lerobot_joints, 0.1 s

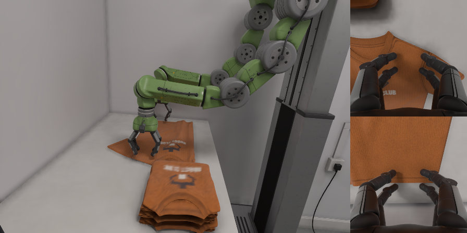R joints 3 11 16 69 140 118 137, 532 -225 36, 0 0 -100, 100 0 0, 50, tips 18 -33 147, 18 33 147, -18 33 147, -18 -33 147. L joints -2 13 16 65 141 117 -37, 543 184 34, 0 0 -100, 100 0 0, 50, tips 19 33 147, 18 -33 147, -18 -33 147, -18 33 147. Torso joints 782. Base. Camera 406 918 435, 3 -95 -32, -100 -6 7
{"right_j1.pos": 3.4, "right_j2.pos": 11.3, "right_j3.pos": 16.4, "right_j4.pos": 68.5, "right_j5.pos": 140.0, "right_j6.pos": 118.2, "right_j7.pos": 136.7, "right_grip.pos": 40, "right_thumb_x.pos": 18.4, "right_thumb_y.pos": -33.3, "right_thumb_z.pos": 146.9, "right_index_x.pos": 18.4, "right_index_y.pos": 32.7, "right_index_z.pos": 146.9, "right_middle_x.pos": -18.4, "right_middle_y.pos": 32.8, "right_middle_z.pos": 146.7, "right_ring_x.pos": -18.4, "right_ring_y.pos": -32.9, "right_ring_z.pos": 147.0, "left_j1.pos": -1.6, "left_j2.pos": 13.3, "left_j3.pos": 16.4, "left_j4.pos": 65.3, "left_j5.pos": 141.0, "left_j6.pos": 116.6, "left_j7.pos": -37.2, "left_grip.pos": 40, "left_thumb_x.pos": 18.8, "left_thumb_y.pos": 33.1, "left_thumb_z.pos": 146.7, "left_index_x.pos": 18.4, "left_index_y.pos": -33.0, "left_index_z.pos": 146.5, "left_middle_x.pos": -18.4, "left_middle_y.pos": -32.7, "left_middle_z.pos": 146.9, "left_ring_x.pos": -18.4, "left_ring_y.pos": 32.8, "left_ring_z.pos": 146.7, "t1.pos": 781.8, "forward.pos": 0.0, "left.pos": 0.0, "turn_left.pos": 0.0}

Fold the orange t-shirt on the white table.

{"right_j1.pos": 3.4, "right_j2.pos": 11.9, "right_j3.pos": 15.0, "right_j4.pos": 67.7, "right_j5.pos": 141.5, "right_j6.pos": 115.6, "right_j7.pos": 138.2, "right_grip.pos": 40, "right_thumb_x.pos": 18.4, "right_thumb_y.pos": -32.8, "right_thumb_z.pos": 146.8, "right_index_x.pos": 18.4, "right_index_y.pos": 32.8, "right_index_z.pos": 146.9, "right_middle_x.pos": -18.4, "right_middle_y.pos": 33.0, "right_middle_z.pos": 146.7, "right_ring_x.pos": -18.4, "right_ring_y.pos": -33.0, "right_ring_z.pos": 147.0, "left_j1.pos": -1.6, "left_j2.pos": 13.9, "left_j3.pos": 15.0, "left_j4.pos": 64.4, "left_j5.pos": 142.5, "left_j6.pos": 114.0, "left_j7.pos": -35.9, "left_grip.pos": 40, "left_thumb_x.pos": 18.8, "left_thumb_y.pos": 33.2, "left_thumb_z.pos": 146.7, "left_index_x.pos": 18.4, "left_index_y.pos": -33.3, "left_index_z.pos": 146.5, "left_middle_x.pos": -18.4, "left_middle_y.pos": -32.7, "left_middle_z.pos": 146.9, "left_ring_x.pos": -18.4, "left_ring_y.pos": 33.5, "left_ring_z.pos": 146.7, "t1.pos": 781.8, "forward.pos": 0.0, "left.pos": 0.0, "turn_left.pos": 0.0}
